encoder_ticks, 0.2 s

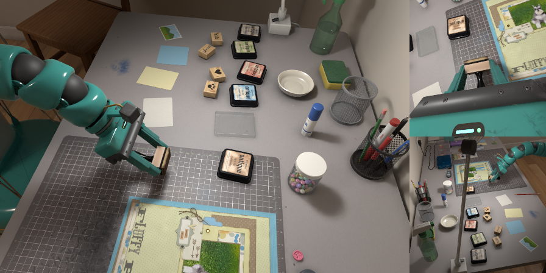R joints -1 5 20 23 37 -22 8, 710 -324 62, 67 -4 -74, -6 -100 -1, 50. Torso joints 725. Camera 824 -675 592, -3 62 -78, 99 10 4
2040,2102,2281,2315,2467,1800,2134,50,725

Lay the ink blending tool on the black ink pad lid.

1961,2136,2265,2274,2400,1809,2129,40,725
